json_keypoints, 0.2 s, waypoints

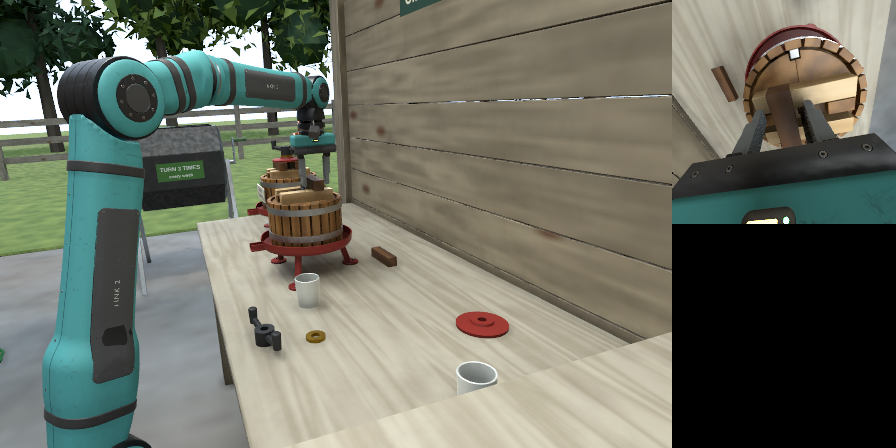R 712 240 257, 0 0 -100, -94 34 0, 52. Camera 2 -716 457, 61 75 -26, 77 -64 -5
{"arm": {"points": [712.2, 240.0, 377.0, 746.2, 227.9, 257.1, 678.6, 252.3, 257.0]}}

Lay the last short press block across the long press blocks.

{"arm": {"points": [711.9, 239.9, 383.0, 746.1, 227.6, 263.1, 678.7, 252.6, 262.9]}}
